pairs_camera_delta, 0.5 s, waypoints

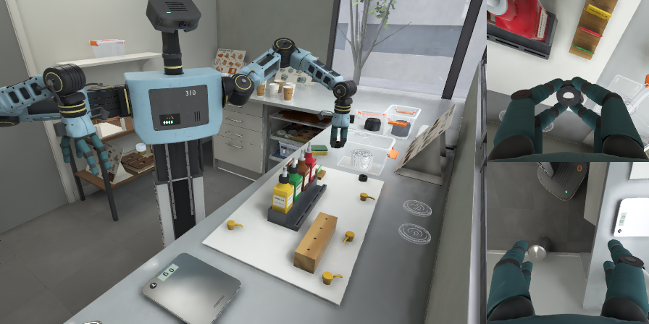R -427 -1 811, 0 89 45, 84 25 -48, 112, tips 19 -66 131, 19 66 131, -19 66 131, -19 -66 131. L 383 -75 1213, 1 89 45, 22 -44 87, 9, tips 21 12 129, 19 -13 129, -19 -7 128, -19 10 128. Base. Camera 667, 0 -89 -45

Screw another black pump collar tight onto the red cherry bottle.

R: position x=-1 y=+0 z=+0 rotation rx=+0.0 ry=+0.0 rz=-0.1 index index_x=+0 index_y=+0 index_z=+0 middle middle_x=+0 middle_y=+0 middle_z=+0 ring ring_x=+0 ring_y=+0 ring_z=+0 | L: position x=-122 y=-35 z=-75 rotation rx=-0.3 ry=-8.8 rz=-3.4 grip=-9 thumb thumb_x=-4 thumb_y=-23 thumb_z=-14 index index_x=+2 index_y=+38 index_z=-28 middle middle_x=+2 middle_y=+28 middle_z=-20 ring ring_x=+3 ring_y=-31 ring_z=-22 | base forward=+0 left=+0 turn_left=+0.0
